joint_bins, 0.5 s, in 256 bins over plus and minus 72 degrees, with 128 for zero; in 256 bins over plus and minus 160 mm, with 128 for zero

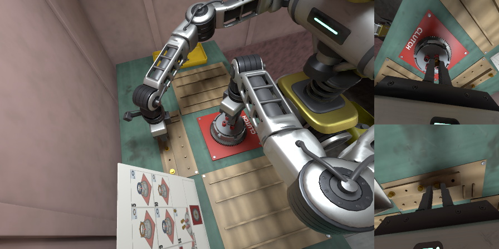R joints 83 2 -103 46 -85 76 -136, 558 -32 46, 0 0 -100, 0 -100 0, 21. L joints 85 21 -94 120 -97 87 37, 310 24 112, 0 0 -100, 88 47 0, 11. Torso joints 466. Base. Camera 505 312 599, -7 -54 -84, -96 26 -9

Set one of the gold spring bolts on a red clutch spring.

128 128 128 128 128 128 128 48 126 128 126 127 126 127 128 0 128 128 128 128
